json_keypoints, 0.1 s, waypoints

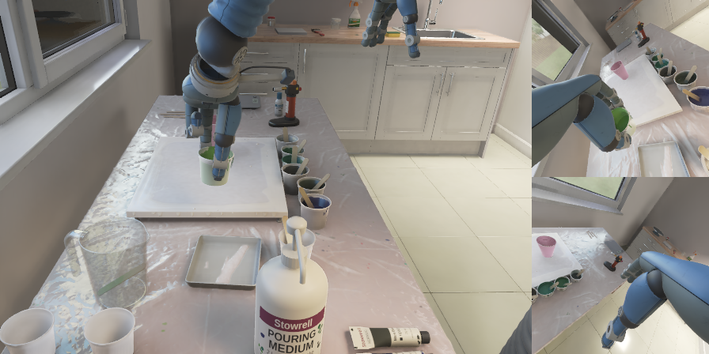R 736 130 391, 0 0 -100, 100 0 0, 154, tips 26 -17 196, 37 167 199, 7 168 200, -22 168 194. L 597 727 201, 4 7 -100, -97 25 -2, 59, tips 26 -29 198, 42 -113 200, 11 -115 200, -19 -69 90. Camera -201 1051 595, 78 -44 -45, -48 -88 3
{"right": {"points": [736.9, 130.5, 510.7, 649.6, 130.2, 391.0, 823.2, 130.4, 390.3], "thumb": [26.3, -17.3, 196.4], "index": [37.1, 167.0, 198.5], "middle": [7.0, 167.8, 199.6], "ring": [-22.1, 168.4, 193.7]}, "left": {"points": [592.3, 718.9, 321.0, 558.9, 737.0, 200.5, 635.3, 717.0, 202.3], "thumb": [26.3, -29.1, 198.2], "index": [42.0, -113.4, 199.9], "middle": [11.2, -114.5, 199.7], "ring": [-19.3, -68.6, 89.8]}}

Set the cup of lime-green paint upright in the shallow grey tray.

{"right": {"points": [737.0, 130.6, 510.7, 650.1, 130.3, 390.8, 823.7, 130.6, 390.6]}, "left": {"points": [511.9, 748.4, 302.1, 481.5, 758.6, 182.0, 544.1, 741.9, 182.2], "thumb": [27.3, -41.3, 196.9], "index": [41.5, -108.3, 198.8], "middle": [11.0, -109.0, 198.4], "ring": [-19.3, -68.7, 89.7]}}
